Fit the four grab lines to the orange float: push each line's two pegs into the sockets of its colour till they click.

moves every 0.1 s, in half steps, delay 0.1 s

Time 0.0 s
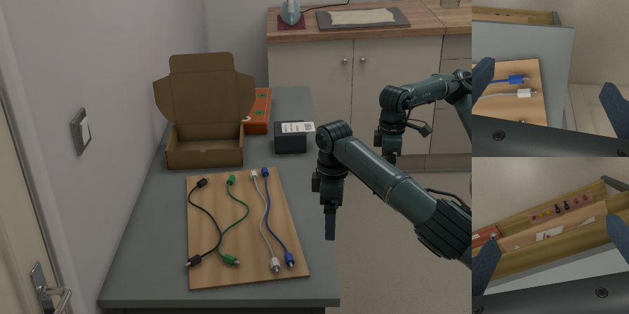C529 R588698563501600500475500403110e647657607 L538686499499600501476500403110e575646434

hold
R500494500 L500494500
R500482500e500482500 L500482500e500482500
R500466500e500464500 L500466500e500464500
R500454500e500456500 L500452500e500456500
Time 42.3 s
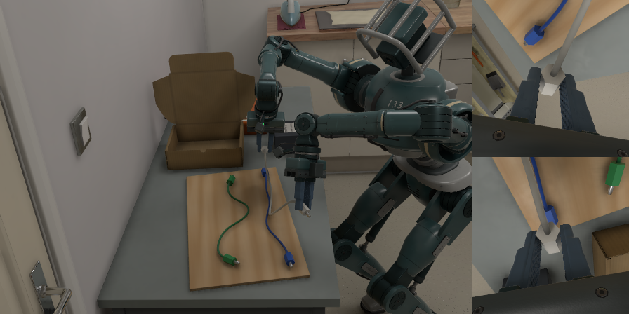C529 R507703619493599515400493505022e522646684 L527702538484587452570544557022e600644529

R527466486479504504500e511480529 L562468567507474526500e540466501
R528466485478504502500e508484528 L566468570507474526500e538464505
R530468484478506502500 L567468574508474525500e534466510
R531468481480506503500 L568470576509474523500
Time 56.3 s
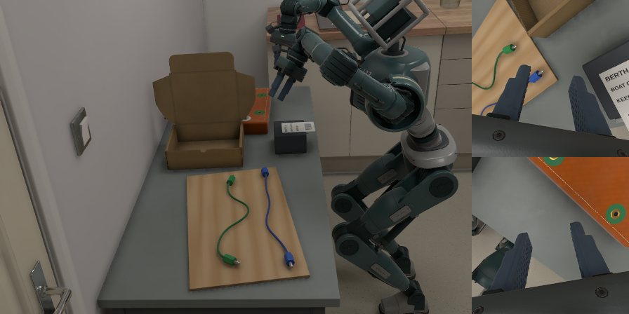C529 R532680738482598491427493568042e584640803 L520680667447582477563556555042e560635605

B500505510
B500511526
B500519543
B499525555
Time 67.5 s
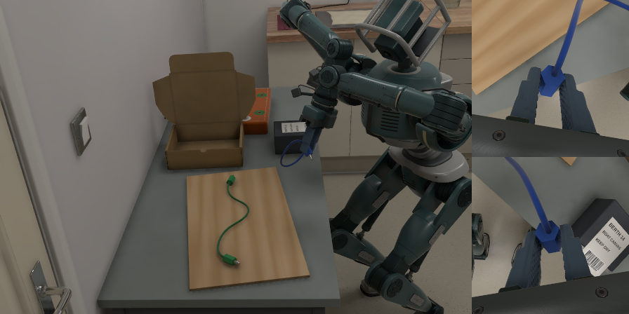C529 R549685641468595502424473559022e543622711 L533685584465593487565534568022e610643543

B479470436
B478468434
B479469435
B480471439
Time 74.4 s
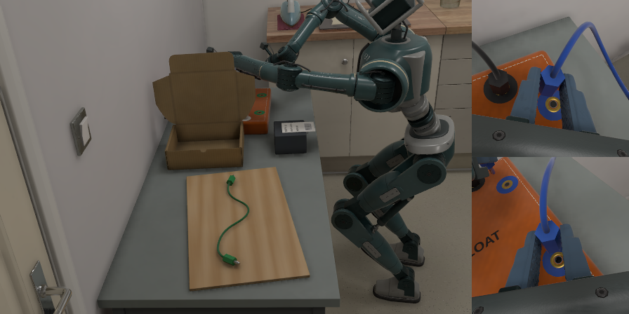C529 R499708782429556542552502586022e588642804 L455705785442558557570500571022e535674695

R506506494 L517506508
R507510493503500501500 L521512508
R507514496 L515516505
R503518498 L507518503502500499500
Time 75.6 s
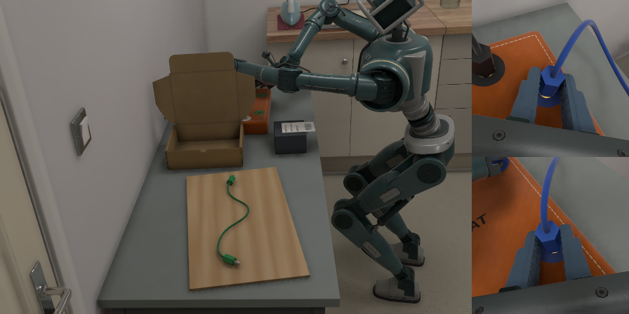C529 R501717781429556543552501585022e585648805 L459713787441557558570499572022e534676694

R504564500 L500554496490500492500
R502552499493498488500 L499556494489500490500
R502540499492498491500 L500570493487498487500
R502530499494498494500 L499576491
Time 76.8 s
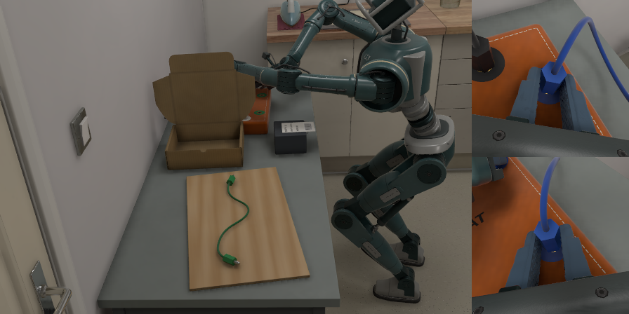C529 R501718781429556543552501585021e585649805 L459716786442558557570500572022e534677694

hold
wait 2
R500502500 L499502498
R500500500500500500521 L499498498500500500520
hold
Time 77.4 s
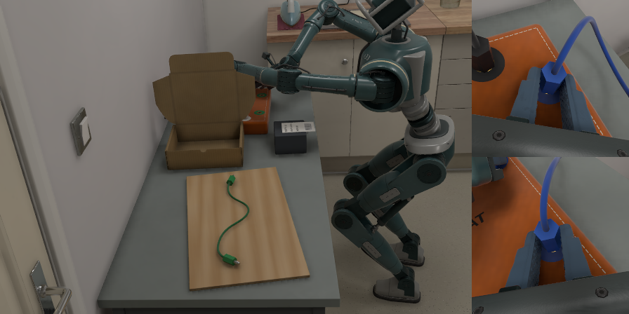C529 R501718781429556543552501585021e585649805 L459716787442558557570500572022e534677694

L500500500
hold
R502498499 L502500499
R516488492502496496500e511480498 L513488490498500497500
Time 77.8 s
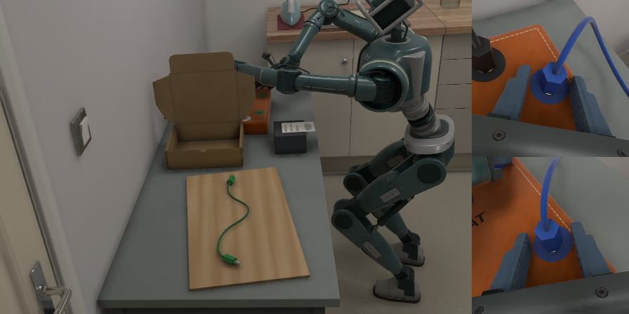C529 R501718781429556543552501585042e585649805 L459715786442558557570500572042e534676694

R535474488504492491500 L526474482494500494500
R552462489506486482500 L539460483488502491500
R561454496508480474500 L542456488482504485500
R560452503508478471500 L544454494480504482500
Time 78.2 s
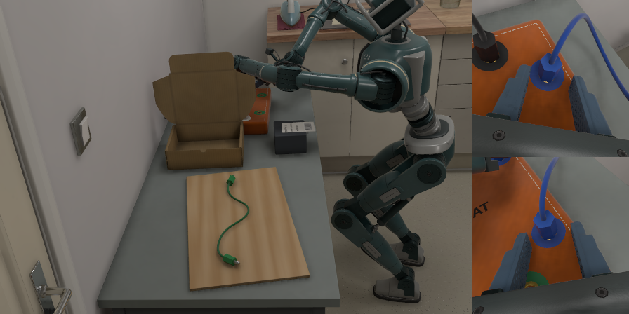C529 R506714779430559541548497588042e589642807 L463712784444562555570500572042e534671689

R556454508510478470500 L544456494480504482500
R553456514510476470500 L545458493481504484500
R551456518508476471500 L547460488481502484500
R550458521508478471500 L551460483479502485500
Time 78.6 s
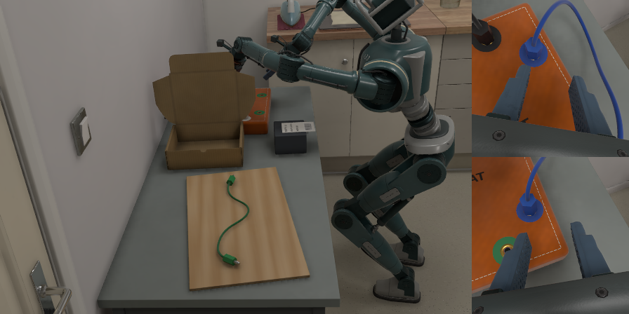C529 R520702781438571533528480594042e600634815 L474701782455577545572502569042e536663692

R549460522510478470500 L551462476479504485500
R545462524510476470500e540486527 L556464466480504482500
R543464528510476470500e538488524 L561466458480502482500
R539466530510478470500 L567468445481502484500
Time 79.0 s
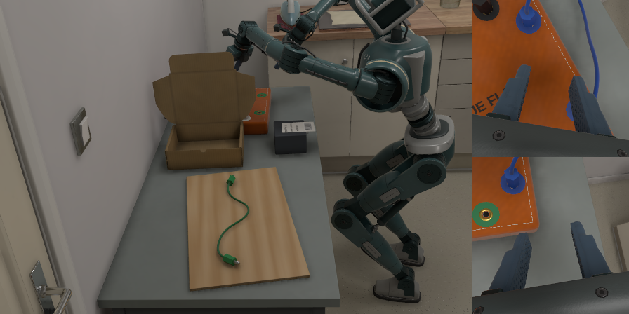C529 R531693786450582529506470595042e610630822 L485693777466588533574503567042e538656692

R538470531511478472500 L571470433481504484500
R532474530509478473500 L572476423481504484500
R527478528508478474500 L574480417481502484500
R521484527507482477500 L572484411483502484500e509474431
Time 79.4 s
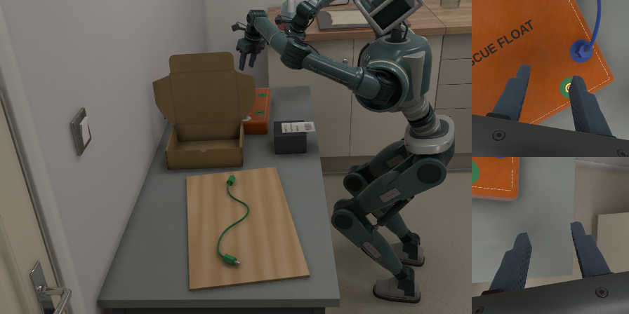C529 R538687792461588528486465592042e616629827 L499687765476594522576504565042e539649682

R519488523508484479500 L570488411485502488500
R515490521507484481500 L567492407487502489500
R513494520506486482500 L564494409487502489500
R508496516505490485500 L553496423489500490500
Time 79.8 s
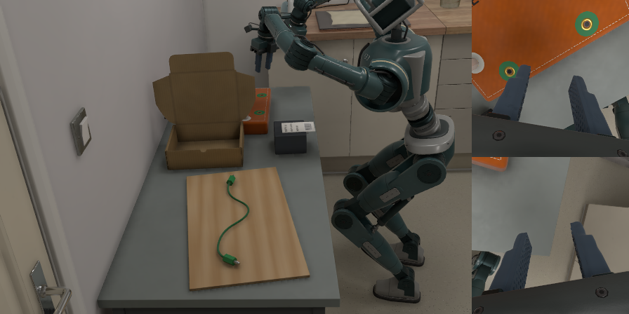C529 R543683798474593528465464586042e617630829 L516683743486599510578505563042e542645666

R505498511505492490500 L541498440492500491500
R501500506 L521500466
R500502504501498497500 L507502489
hold
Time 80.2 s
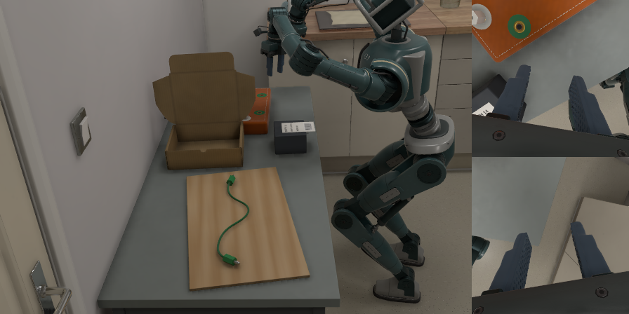C529 R545683800480593529457465583042e616631829 L525682730492600504578504562042e544645656

R500500500
hold
hold
B500501500
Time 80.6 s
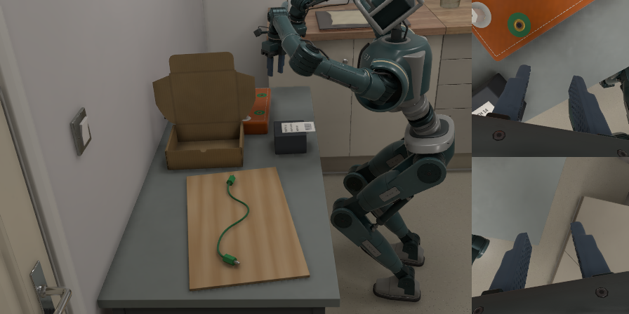C529 R545683801481594529456465583042e616631829 L525683730492600504578504562042e544645656

B499504501
B499508502
B498512503
B497515503
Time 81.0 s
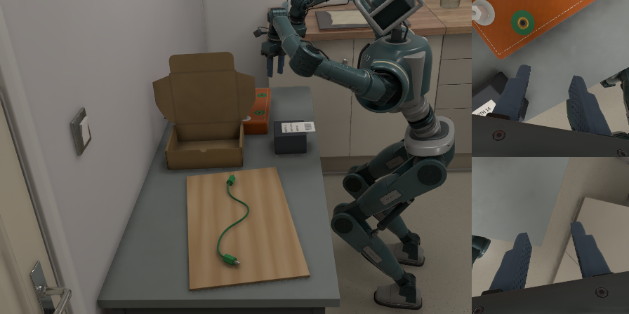C529 R544683798480594529456465583042e616631827 L525683728492600504578504563042e544645654

B496519504
B496523504
B496526505
B495528506
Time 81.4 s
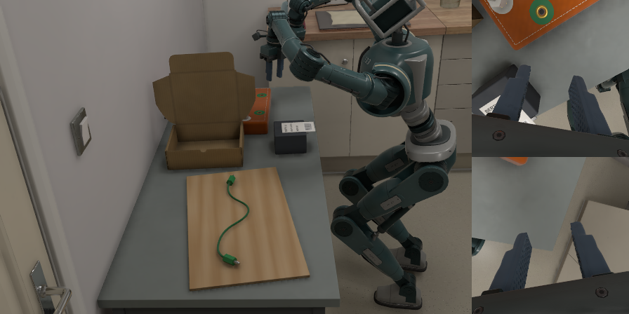C529 R541683788480594529455465582042e613631819 L523683717492600504577504563042e543645645

B494531507
B494533507
B494535507
B493536507
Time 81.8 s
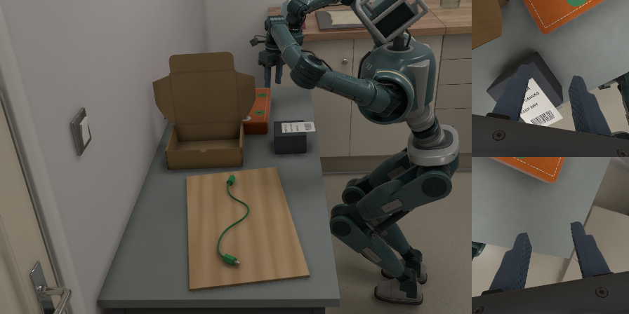C529 R537683772479594528453465581042e608631805 L520683701492600504576504565042e542645630

B493537508
B493538508
B493539508
B493538508
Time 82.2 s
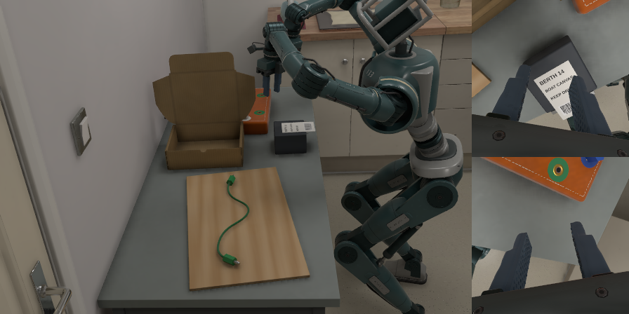C529 R533683753479594528451465580042e603631788 L518683682492600504574504567042e541645611

B493537508
B493536507
B494535507
B494533507
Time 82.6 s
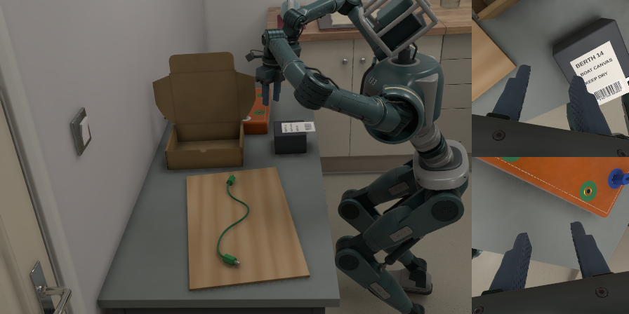C529 R530683735478594527450465579042e599631771 L516683663492600503573504569042e541645593

B494531506
B495529506
B496526505
B496522505
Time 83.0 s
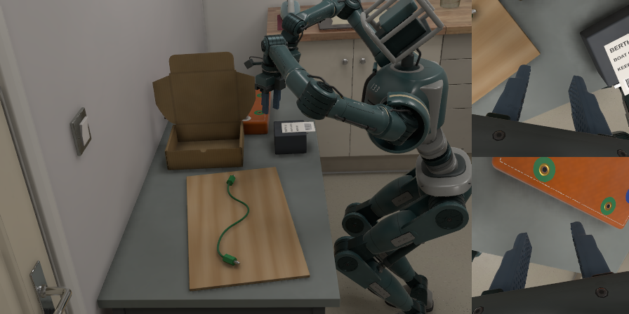C529 R527683719478594527448465578042e595631756 L514683647492600503571504570042e541645577

B496518504
B497515503
B498512502
B499508502
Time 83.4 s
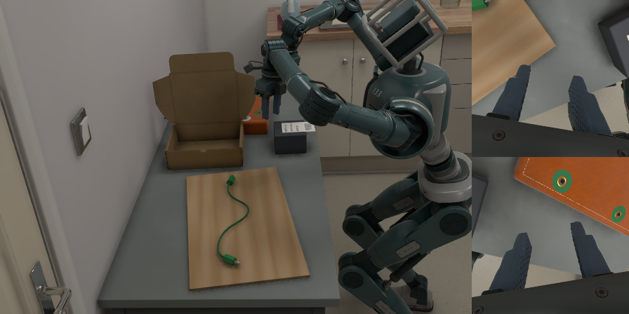C529 R525683710477594527447465577042e593631747 L514683638492600503571504571042e541645567

hold
B500502500
B500504500
B500508502
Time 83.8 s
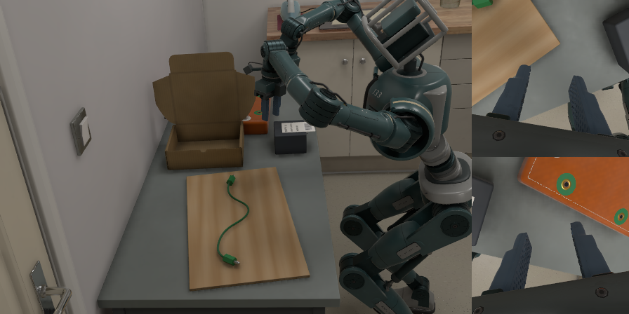C529 R525683709477594527447465577042e593631745 L514683636492600503570504571042e541645565

B500512503
B499516503
B499519503
B499523504
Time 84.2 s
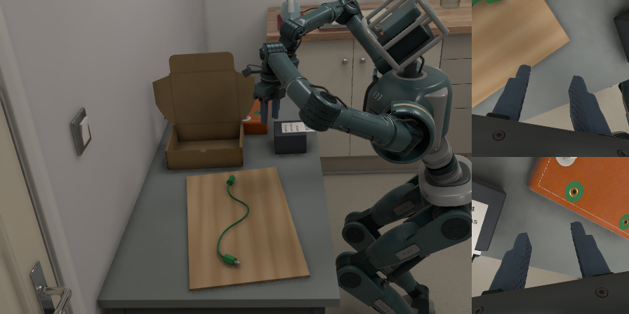C529 R523683702477594526446465577042e591631740 L512683630492600503570504571042e540645559

B500526505
B500528506
B500530506
B499533506
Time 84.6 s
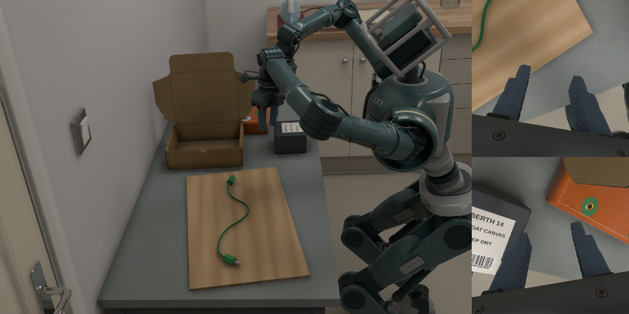C529 R520683691477594526445465576042e587631729 L510683618492600503569504572042e539645547

B499535507
B499536507
B499537507
B499538507
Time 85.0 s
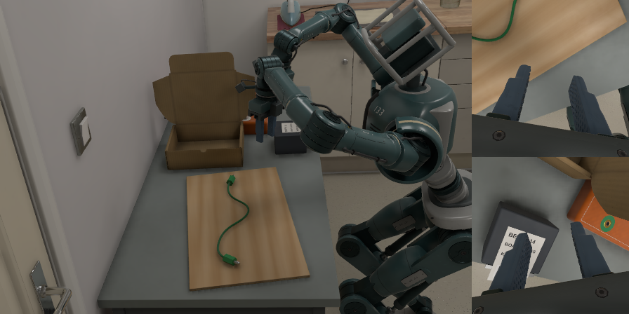C529 R515683672476594526444465575042e582631713 L507683599492600503567504574042e538645531

B499539507
B499539507
B499538508
B499537508
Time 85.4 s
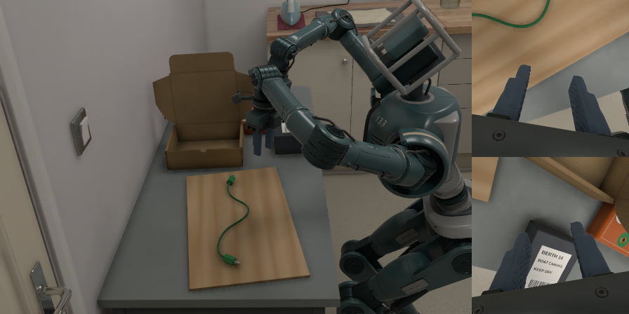C529 R511683653476594525442465574042e577631696 L504683580491600503566504575042e536645513

B499535507
B500534506
B500532506
B499530506
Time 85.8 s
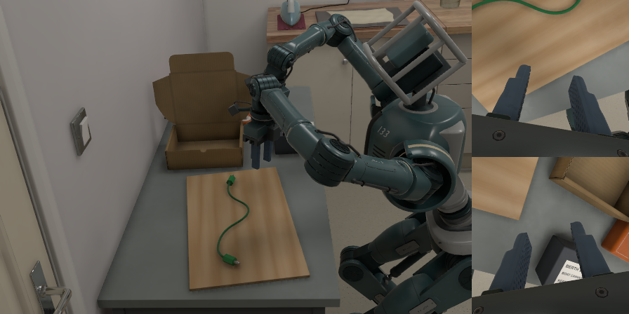C529 R507683637475594525441465572042e572631679 L502683564491600502564504577042e535645495

B499527505
B500525504
B500521504
B499518504
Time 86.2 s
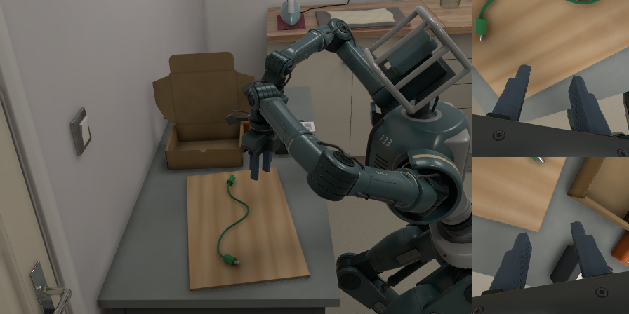C529 R504683622475594524439465571042e568631667 L500683549491600502563504578042e535645482

B499514503
B500511502
B500507501
hold
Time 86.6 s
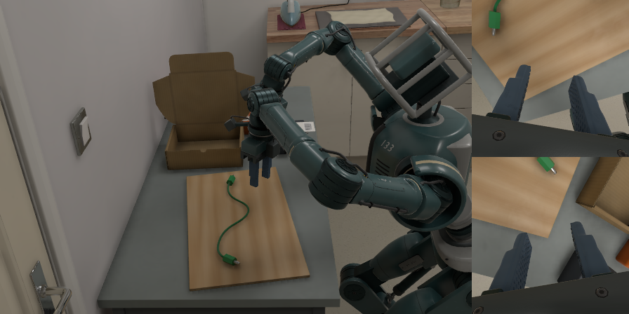C529 R503683616474594524439465571042e567631660 L500683543491600502562504578042e535645475

hold
hold
hold
hold
R482514497503494493503 L481514488497500495503
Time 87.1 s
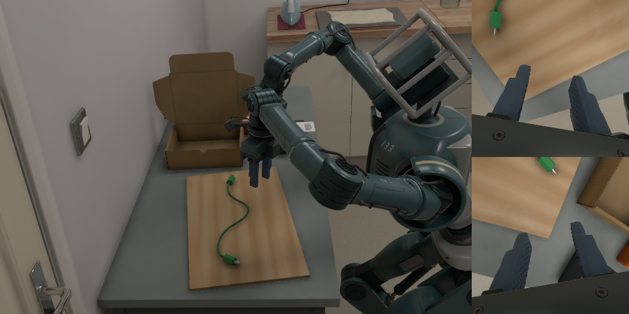C529 R503683615474594524439465571042e567631659 L500683542491600502562504578042e535645474

R462530495508488486500 L459528476491500489500
R446548496514484480500 L441544466487500482500
R443554495516480476500 L437550461486502481500
R445556494515480474500 L439554462485500479500
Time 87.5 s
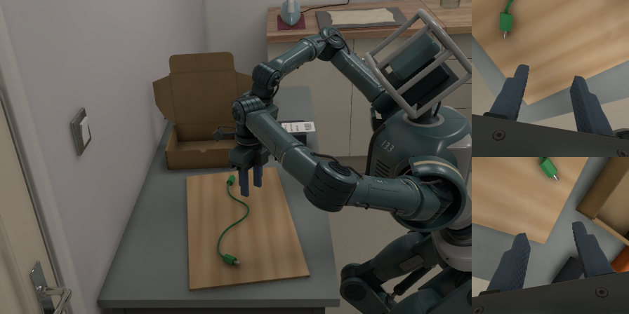C529 R496689614481594528431467564045e559634653 L492688538499600497563503578045e532648477

R447556495515480474500 L446554465484500477500
R454556498515478474500 L453552470485502479500e475514551
R461554501515478474500 L460552473483502480500e480512555
R468552501515478474500 L467548476483500480500
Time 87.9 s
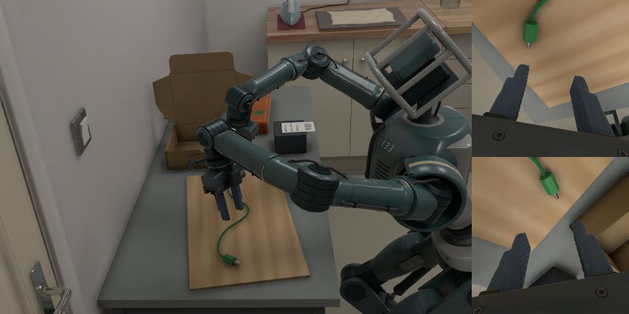C529 R485701613495593536416477549045e546644640 L480700530516598485564501577045e525654486

R473552502516478476500 L475550478485500479500
R480552503516478476500 L482552483485500479500
R487550506515478474500 L489550486483502480500
R491542505512482478500 L495542491485502483500
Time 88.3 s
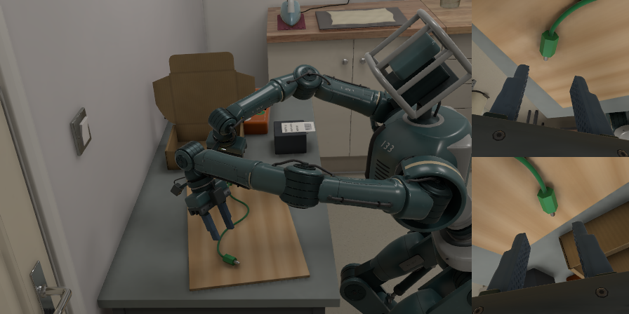C529 R480711614505589546407488534045e539655628 L475709526529592475564500577045e520661498

R496530505509486485500 L500530496490500487500e495520541
R499516503506492491500 L501516497494500494500e499504524
hold
hold
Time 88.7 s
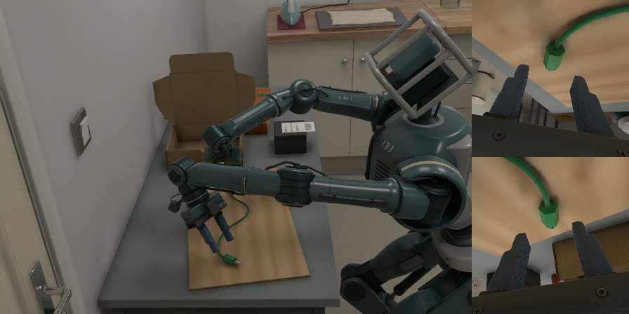C529 R479720615512583554402500522045e536662622 L474718524540585467564500577045e518666507

hold
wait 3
L501500502
hold
hold
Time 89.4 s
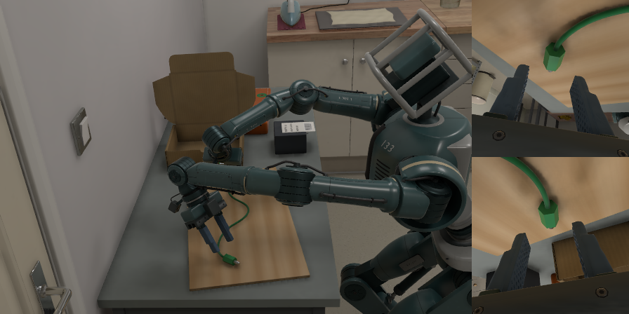C529 R478720615512583554402500522045e536662622 L474718524539586466564500576045e518666507

hold
R504518514 L510520494
R507538526 L520540490
R505544523 L518544491
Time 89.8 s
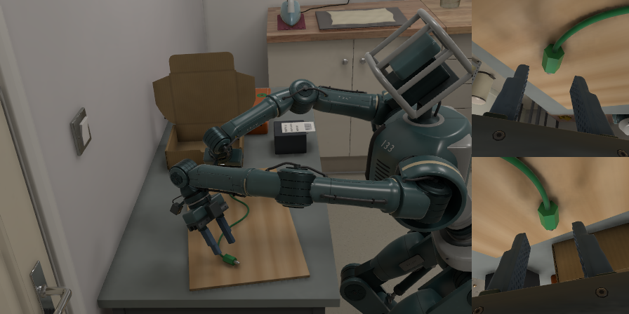C529 R479721616512583554402500522045e536662623 L475719524539586466564500576045e518666506

R503538512 L510538494
R501526506 L504528495500502500500
R499516503 L502518499
R500508500 L500508500
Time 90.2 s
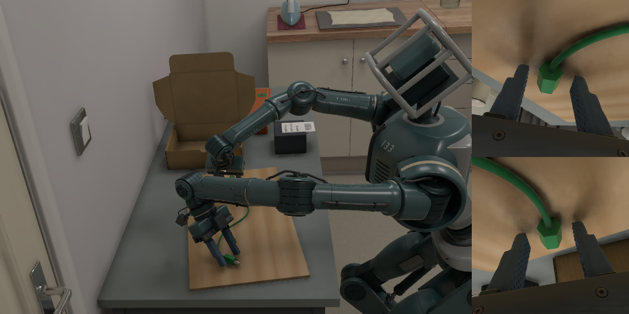C529 R479729619512583554402500522045e536665627 L477728522539585466565500576045e518668501

hold
hold
R500500500500500500460 L500500500500500500460
R500500500500500500460 L500500500500500500460
R500500500500500500460 L500500500500500500460
